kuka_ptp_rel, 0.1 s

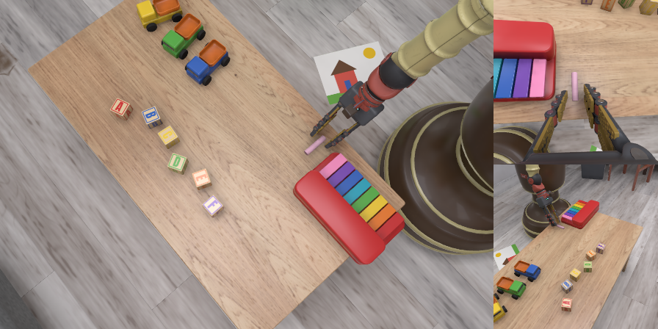R joints -38 17 88 61 -62 -23 -168, 378 397 37, 9 51 -86, 99 0 11, 36. Torso joints 53. Camera 246 801 1129, 19 -17 -97, -66 -75 1

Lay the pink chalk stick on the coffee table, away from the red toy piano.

PTP_REL {A1 0.00, A2 0.51, A3 -0.35, A4 0.07, A5 0.48, A6 -0.11, A7 -0.52}
